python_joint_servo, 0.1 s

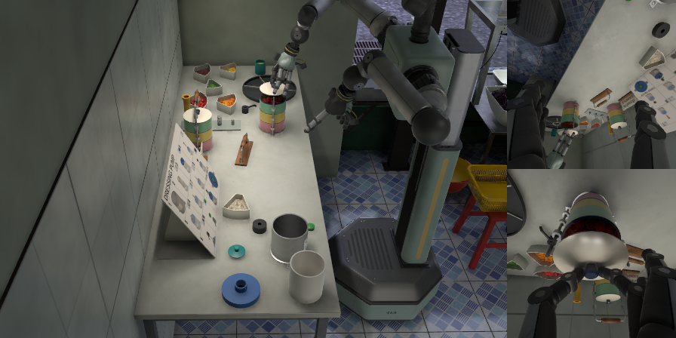R joints 120 54 -114 122 -66 -6 51, 551 -234 1021, 42 10 -90, -27 96 -2, 18, tips 0 -19 144, 23 79 145, 0 16 146, -23 77 145. L joints 137 74 -101 143 -79 25 15, 393 237 1118, 27 -28 -92, 86 51 10, 126, tips 0 76 145, 23 -74 147, 0 -74 146, -23 -74 147. Torso joints 721. Base. Camera 650 1725 2086, -1 -79 -62, -100 0 1
right.servo_j([2.096, 0.951, -1.994, 2.137, -1.156, -0.099, 0.885])
right.gripper.move(0.018)
right.move_thumb(0.000, -0.019, 0.144)
right.move_index(0.023, 0.079, 0.145)
right.move_middle(0.000, 0.016, 0.146)
right.move_ring(-0.023, 0.077, 0.145)
left.servo_j([2.387, 1.295, -1.757, 2.487, -1.373, 0.438, 0.257])
left.gripper.move(0.126)
left.move_thumb(0.000, 0.076, 0.145)
left.move_index(0.023, -0.074, 0.147)
left.move_middle(0.000, -0.074, 0.146)
left.move_ring(-0.023, -0.074, 0.147)
torso.move(0.721)
base.move(0.000, 0.000, 0.000)

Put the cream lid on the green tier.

right.servo_j([2.063, 0.948, -2.039, 2.138, -1.102, -0.152, 0.873])
right.gripper.move(0.003)
right.move_thumb(0.000, -0.008, 0.140)
right.move_middle(0.000, -0.002, 0.139)
right.move_ring(-0.023, 0.078, 0.145)
